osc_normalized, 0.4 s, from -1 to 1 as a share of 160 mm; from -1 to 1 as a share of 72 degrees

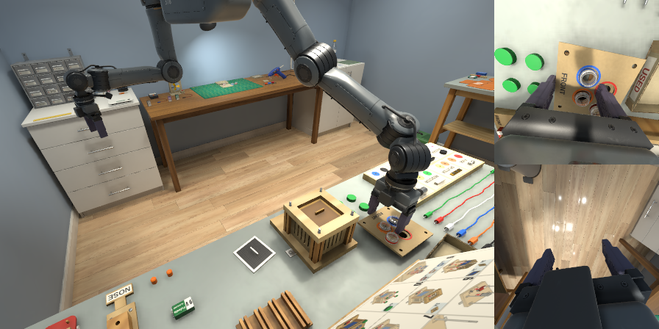R 393 -314 173, 0 0 -100, 0 -100 0, 94. L 49 740 38, 0 0 -100, 35 94 0, 76. Base. Camera 664 773 565, -62 -57 -54, -65 76 -5

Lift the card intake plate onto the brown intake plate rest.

[0.000, 0.000, 0.000, 0.000, 0.000, 0.000, -1.00, -0.001, 0.001, -0.052, 0.000, 0.000, 0.000, -0.94, 0.000, 0.000, 0.000]
